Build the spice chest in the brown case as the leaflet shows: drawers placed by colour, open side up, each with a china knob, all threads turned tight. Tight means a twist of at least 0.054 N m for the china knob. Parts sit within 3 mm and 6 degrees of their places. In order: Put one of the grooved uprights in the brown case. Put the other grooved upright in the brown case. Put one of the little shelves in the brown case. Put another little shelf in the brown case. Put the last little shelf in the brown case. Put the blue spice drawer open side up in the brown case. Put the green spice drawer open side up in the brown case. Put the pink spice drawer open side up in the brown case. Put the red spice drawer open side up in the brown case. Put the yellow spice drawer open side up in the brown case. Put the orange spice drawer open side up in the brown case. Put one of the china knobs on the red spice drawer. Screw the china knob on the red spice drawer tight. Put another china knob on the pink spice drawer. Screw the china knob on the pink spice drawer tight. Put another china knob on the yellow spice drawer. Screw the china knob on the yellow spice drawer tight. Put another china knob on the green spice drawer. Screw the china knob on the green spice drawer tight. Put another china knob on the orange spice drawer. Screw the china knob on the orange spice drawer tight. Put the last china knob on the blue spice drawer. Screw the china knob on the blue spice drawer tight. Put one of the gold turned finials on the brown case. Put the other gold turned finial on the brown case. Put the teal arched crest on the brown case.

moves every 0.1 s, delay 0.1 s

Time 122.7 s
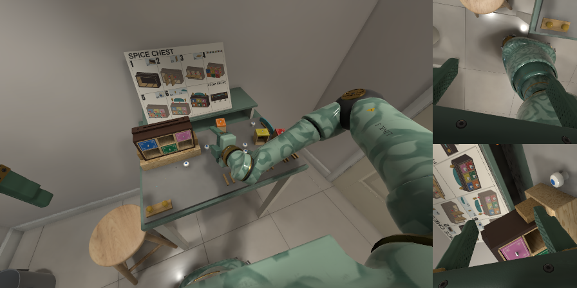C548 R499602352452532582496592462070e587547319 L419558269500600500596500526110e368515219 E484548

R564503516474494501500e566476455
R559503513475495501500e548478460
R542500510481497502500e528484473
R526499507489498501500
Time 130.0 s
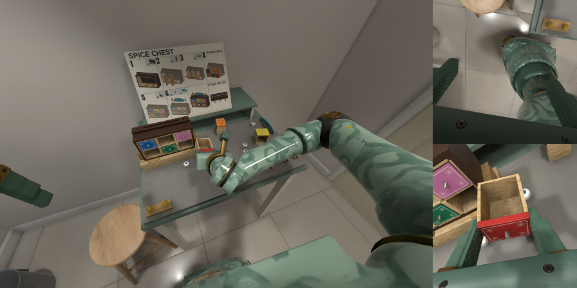C548 R487609337468554578595518526055e571564319 L419558269500600500596501526110e368515219 E484548

R472505497505494489500
R486503500502496494500
hold
R501500500500500500500
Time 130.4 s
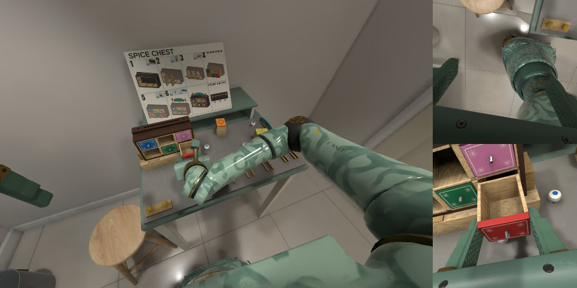C548 R474611335470551581594501534055e555567319 L419558269500600500596500526110e368515219 E484548

hold
hold
R500500501500499500500
R501501502
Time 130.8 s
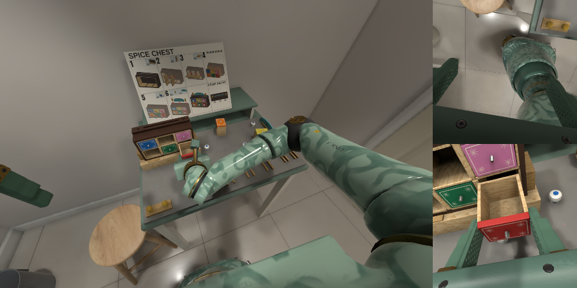C548 R474611335470551581594501535055e556566319 L419558269500600500596500526110e368515219 E484548

R500501504
R499500506
R497499506
R498499506
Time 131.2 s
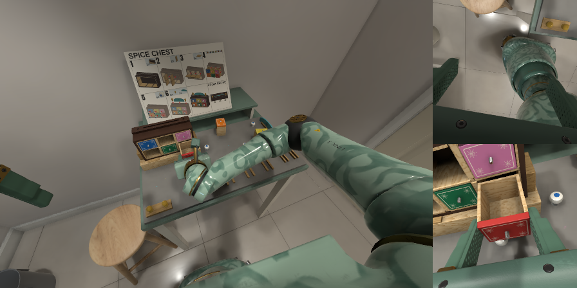C548 R474611337469551580593501536055e556566320 L419558269500600500596500526110e368515219 E484548

R499500503
hold
hold
R496499509
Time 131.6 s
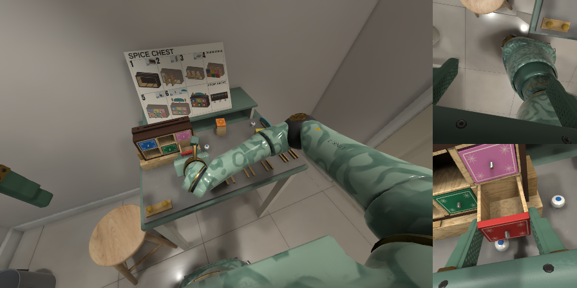C548 R473611339469551580593501536055e556565320 L419558269500600500596500526110e368515219 E484548

R493499519e495489503
R492500523e495488504
R493499520e496491503
R495499511e497495501
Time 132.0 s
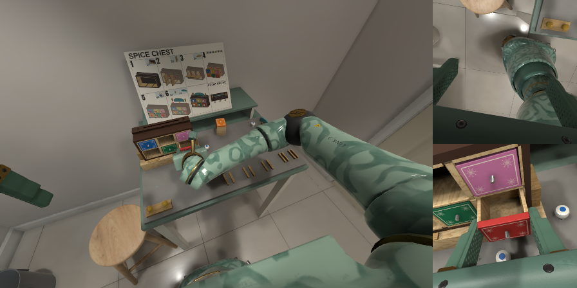C548 R471612344469551580593500535055e554562321 L419558269500600500596500526110e368515219 E484548

R498500504500500500510
R500500500501499500509
hold
R501499500500500500500
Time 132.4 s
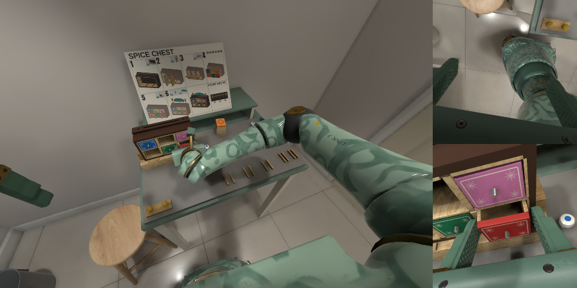C548 R469612349469551580593500536064e553560321 L419559269500600500596500526110e368515219 E484548

R501499498
R504502488
R508504479500501500500
R507503484
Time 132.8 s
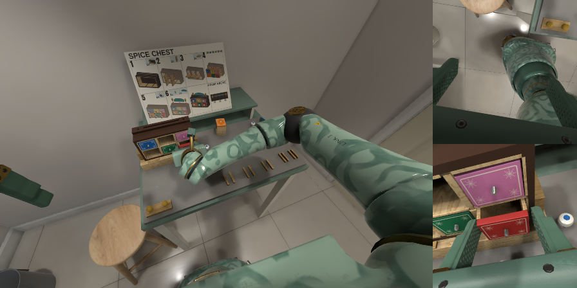C548 R470612347469551580593500536064e554561321 L419559269500600500596500526110e368515219 E484548

hold
hold
R499499500500500500462
hold
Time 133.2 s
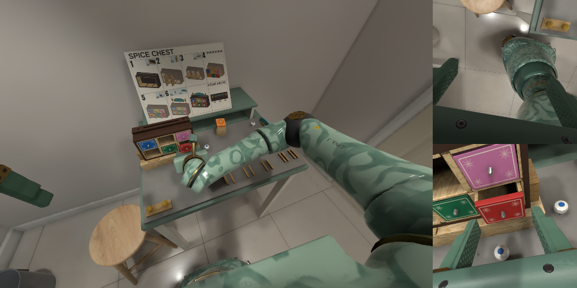C548 R472613343469551581594500535064e554564320 L419558269500600500596500526110e368515219 E484548

hold
hold
R500500501
R497500509
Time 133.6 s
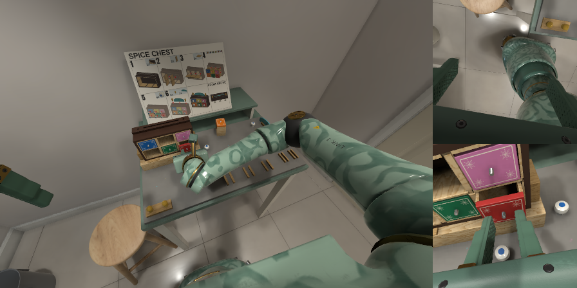C548 R472613343469551581594500535026e554563320 L419558269500600500596500526110e368515219 E484548

R494500517
R494499516
R496499510
R498499505
